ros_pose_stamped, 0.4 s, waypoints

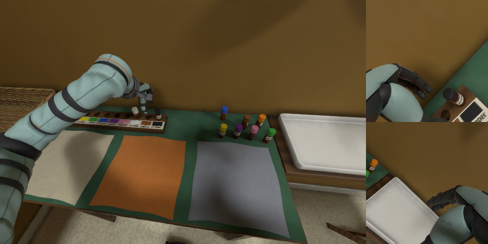R 422 -368 258, 0 0 -100, 100 0 0, 81, tips 13 -10 103, 18 89 104, 3 90 105. L 560 229 123, 1 1 -100, -100 -4 -1, 41, tips 13 -12 105, 17 -66 106, 4 -66 105. Base. Head 12 34. Camera 215 17 468, 63 17 -76, 19 -98 -5
right_pose: {position: {x: 0.4223, y: -0.3681, z: 0.2578}, orientation: {x: -0.707, y: -0.707, z: 0.001, w: 0.001}}
right_gripper: {position: 0.0806}
right_thumb: {thumb_x: 0.0126, thumb_y: -0.0103, thumb_z: 0.1033}
right_index: {index_x: 0.0178, index_y: 0.0890, index_z: 0.1043}
right_middle: {middle_x: 0.0034, middle_y: 0.0896, middle_z: 0.1053}
left_pose: {position: {x: 0.5598, y: 0.2285, z: 0.1226}, orientation: {x: -0.720, y: 0.694, z: 0.000, w: 0.006}}
left_gripper: {position: 0.0409}
left_thumb: {thumb_x: 0.0130, thumb_y: -0.0124, thumb_z: 0.1047}
left_index: {index_x: 0.0175, index_y: -0.0659, index_z: 0.1057}
left_middle: {middle_x: 0.0036, middle_y: -0.0659, middle_z: 0.1051}
base: {forward: 0.0000, left: 0.0000, turn_left: 0.000}
head: {pan: 0.202, tilt: 0.599}

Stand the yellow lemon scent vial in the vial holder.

right_pose: {position: {x: 0.4226, y: -0.3689, z: 0.2573}, orientation: {x: -0.707, y: -0.707, z: 0.000, w: 0.001}}
left_pose: {position: {x: 0.5580, y: 0.0658, z: 0.1229}, orientation: {x: -0.695, y: 0.719, z: -0.001, w: 0.002}}
left_gripper: {position: 0.0410}
left_thumb: {thumb_x: 0.0131, thumb_y: -0.0117, thumb_z: 0.1039}
left_index: {index_x: 0.0174, index_y: -0.0658, index_z: 0.1057}
left_middle: {middle_x: 0.0036, middle_y: -0.0659, middle_z: 0.1050}
base: {forward: 0.0003, left: 0.0000, turn_left: 0.000}
